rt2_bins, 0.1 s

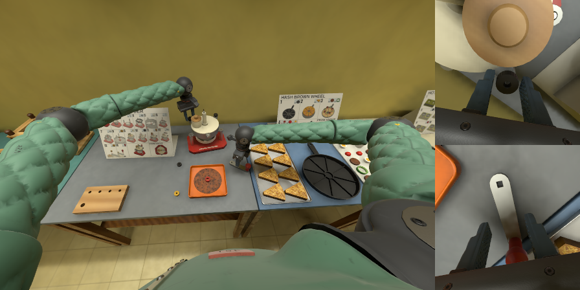R 585 -262 59, 0 0 -100, 71 -71 0, 45. L 903 -32 172, 0 0 -100, -31 95 0, 34. Base. Head -14 47. Camera 143 -23 738, 65 -16 -74, -24 -97 0

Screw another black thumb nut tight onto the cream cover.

0 128 128 128 128 128 128 152 128 128 128 128 128 170 177 128 128 128 128 128
